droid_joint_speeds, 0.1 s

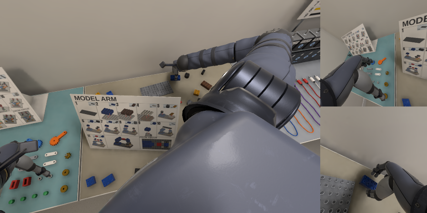R joints 5 78 -42 100 23 -51 94, 420 -529 43, 0 0 -100, 71 -70 0, 46, tips 15 17 125, 24 78 125, 7 77 125, -10 40 66, -22 39 60. L joints 17 25 -21 144 16 -115 36, 404 178 249, 0 0 -100, -100 0 0, 96, tips 15 12 123, 21 -106 124, 4 -106 125, -13 -107 122, -28 -104 102. Torso joints 834. Base. Head -46 62. Camera 95 -47 686, 33 -34 -88, -72 -69 0

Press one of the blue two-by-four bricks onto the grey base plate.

[-0.01, -0.15, 0.00, -0.13, -0.15, 0.03, 0.07, 0.52, 0.000, 0.000, 0.000, 0.000, 0.000, 0.000, 0.000, 0.000, 0.000, 0.000, 0.000, 0.000, 0.000, 0.000, 0.000, 0.00, 0.00, 0.00, 0.00, 0.00, 0.00, 0.00, 0.00, 0.000, 0.000, 0.000, 0.000, 0.000, 0.000, 0.000, 0.000, 0.000, 0.000, 0.000, 0.000, 0.000, 0.000, 0.000, 0.000, 0.000, 0.000, 0.00, 0.00, 0.00]
